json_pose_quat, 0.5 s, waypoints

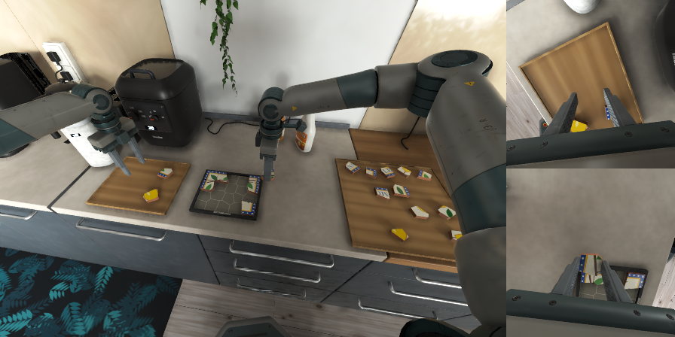R 603 -111 71, -1 -1 -100, -96 29 0, 45. L 683 372 72, 0 0 -100, 86 -51 0, 56. Base. Head -6 46. Camera 137 -7 585, 69 -7 -72, -10 -99 0
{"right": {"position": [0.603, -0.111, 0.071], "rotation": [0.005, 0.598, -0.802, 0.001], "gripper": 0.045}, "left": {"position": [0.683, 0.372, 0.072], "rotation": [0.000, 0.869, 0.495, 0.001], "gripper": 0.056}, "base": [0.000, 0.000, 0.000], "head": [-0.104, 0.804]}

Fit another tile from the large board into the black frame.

{"right": {"position": [0.621, -0.018, 0.051], "rotation": [0.000, 0.626, -0.780, 0.001], "gripper": 0.036}, "left": {"position": [0.683, 0.373, 0.072]}, "head": [-0.101, 0.803]}
